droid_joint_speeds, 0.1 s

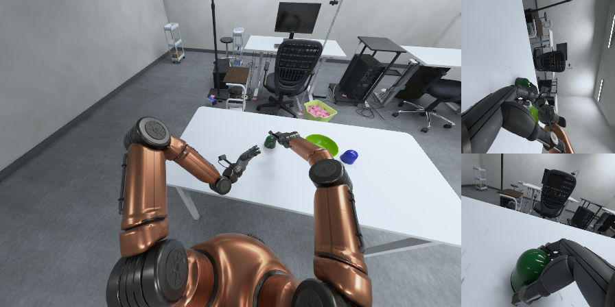R joints 12 83 28 45 112 -18 -118, 753 -81 35, 16 50 -85, 95 -32 0, 81, tips 12 -8 104, 18 87 105, 3 87 105, -10 88 102. L joints 23 60 24 129 -35 -74 101, 503 -2 209, 46 -75 48, -80 -11 59, 81, tips 13 10 103, 18 -89 104, 3 -89 105, -11 -90 102. Torso joints 73. Camera 55 17 708, 62 14 -77, 22 -98 0

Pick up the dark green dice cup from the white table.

[0.00, 0.01, 0.01, -0.02, 0.01, -0.01, -0.02, 0.00, 0.000, 0.000, 0.000, 0.000, 0.000, 0.000, 0.000, 0.000, 0.000, 0.000, 0.000, 0.000, 0.00, 0.00, 0.00, -0.01, 0.00, 0.00, 0.00, 0.00, 0.000, 0.000, 0.000, 0.000, 0.000, 0.000, 0.000, 0.000, 0.000, 0.000, 0.000, 0.000, 0.000]
